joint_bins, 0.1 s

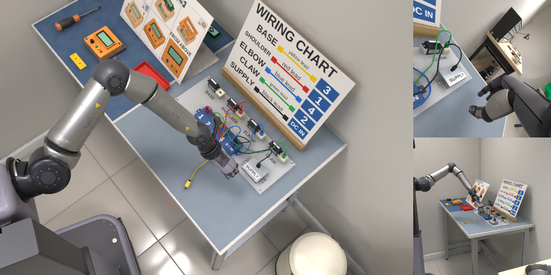R joints 138 46 -84 102 10 -10 65, -23 -631 93, 1 -9 -100, -88 -47 3, 14, tips 13 21 104, 12 58 106, 5 37 62, -8 34 55. Torso joints 811. Base. Camera -394 -377 1286, 38 -18 -91, -38 -93 2

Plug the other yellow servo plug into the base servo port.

116 121 136 130 123 113 127 44 128 128 128 128 128 128 128 128 128 128 128 128 128 128 128 128
